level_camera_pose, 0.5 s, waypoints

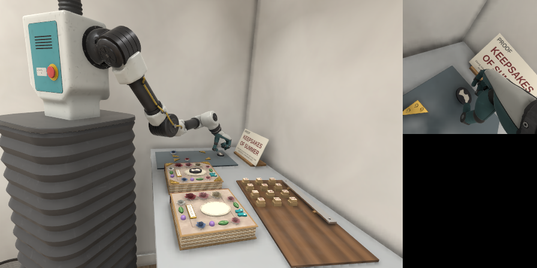R 133 366 1156, 0 100 0, 86 0 51, 29, tips 16 16 107, 16 77 108, 7 43 74, -10 40 66, -21 39 60. Base. Camera 398, 1 23 97, 100 -5 0
R533591539500600500586500551029t500500500i500500500m500500500r500500500l500500500 B500500500

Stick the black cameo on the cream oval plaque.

R533598539500600500587500550029m500500499l500500499
